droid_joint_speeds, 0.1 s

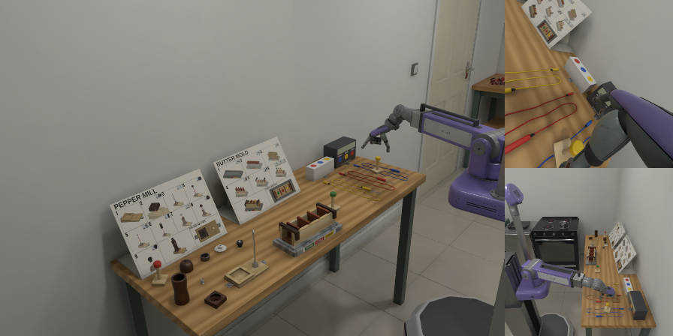R joints 22 91 43 28 -65 -50, 633 -141 1004, 1 1 -100, 93 37 1, 71, tips 23 -14 121, 23 115 114, 6 30 89, -8 31 78, -18 32 71. Torso joints 699. Base. Camera -353 1833 1865, 63 -66 -40, -74 -67 -5

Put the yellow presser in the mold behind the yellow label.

[0.13, -0.16, 0.025, 0.08, 0.09, -0.25, 0.23, 0.000, 0.000, 0.000, 0.000, 0.000, 0.000, 0.000, 0.000, 0.000, 0.000, 0.000, 0.000, 0.000, 0.000, 0.000, 0.000, 0.000, 0.000, 0.00]
